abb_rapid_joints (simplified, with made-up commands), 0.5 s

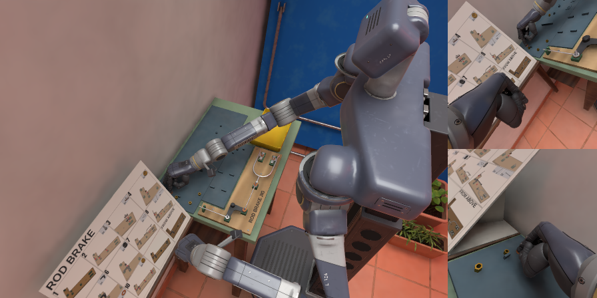R joints 8 41 -73 57 23 -12 36, 577 131 12, 21 46 -86, 79 44 43, 0, tips 21 44 80, 17 48 125, 6 43 75, -10 40 66, -22 39 60. L joints -66 -50 76 111 66 -60 -29, 361 338 66, -1 0 -100, -90 43 1, 0, tips 21 -44 80, 18 -47 124, 6 -44 74, -10 -40 66, -22 -39 60. Torso joints 657. Base. Camera 138 635 1005, 26 -59 -76, -92 -39 0
T_ROB_R: MoveAbsJ [7.8,40.6,-73.0,57.2,22.7,-11.5,35.8], v10, fine, tool0;
T_ROB_R: g_MoveTo 0.0;
T_ROB_R: Set_thumb [20.8,43.8,80.3];
T_ROB_R: Set_index [17.1,48.4,124.7];
T_ROB_R: Set_middle [6.0,43.3,74.7];
T_ROB_R: Set_ring [-9.6,40.0,66.0];
T_ROB_R: Set_little [-22.1,38.9,59.8];
T_ROB_L: MoveAbsJ [-65.8,-50.4,76.4,110.7,65.7,-60.4,-29.4], v10, fine, tool0;
T_ROB_L: g_MoveTo 0.0;
T_ROB_L: Set_thumb [21.0,-44.3,80.2];
T_ROB_L: Set_index [17.7,-47.0,124.3];
T_ROB_L: Set_middle [5.8,-43.6,74.3];
T_ROB_L: Set_ring [-9.9,-40.2,66.2];
T_ROB_L: Set_little [-22.2,-38.5,59.7];
Set_torso [657.5];
Set_base [0.0,0.0,0.0];

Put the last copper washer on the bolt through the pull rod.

T_ROB_R: MoveAbsJ [11.2,41.0,-76.5,58.5,25.0,-11.1,34.8], v30, fine, tool0;
T_ROB_R: Set_thumb [20.7,43.7,80.4];
T_ROB_R: Set_index [16.6,47.8,124.8];
T_ROB_R: Set_middle [6.0,42.8,74.8];
T_ROB_R: Set_ring [-9.6,40.0,65.9];
T_ROB_R: Set_little [-22.1,38.9,59.7];
T_ROB_L: MoveAbsJ [-65.9,-50.4,76.5,110.7,65.6,-60.4,-29.3], v10, fine, tool0;
T_ROB_L: Set_thumb [20.9,-44.1,80.4];
T_ROB_L: Set_index [17.6,-47.6,124.8];
T_ROB_L: Set_middle [5.8,-43.5,74.2];
T_ROB_L: Set_little [-21.9,-38.5,59.9];
